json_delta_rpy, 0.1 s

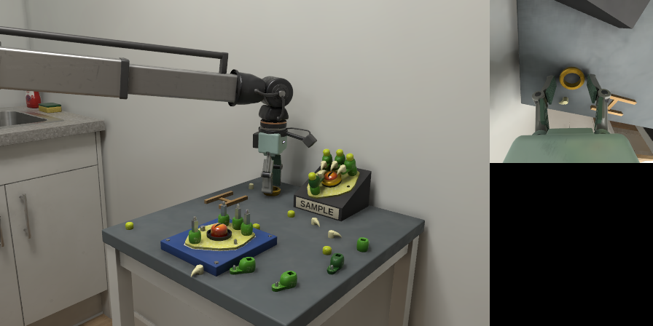R 826 -435 25, 0 0 -100, -94 -35 0, 55. Base. Camera 1 -1083 366, 72 64 -27, 67 -74 1

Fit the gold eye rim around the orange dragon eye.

{}
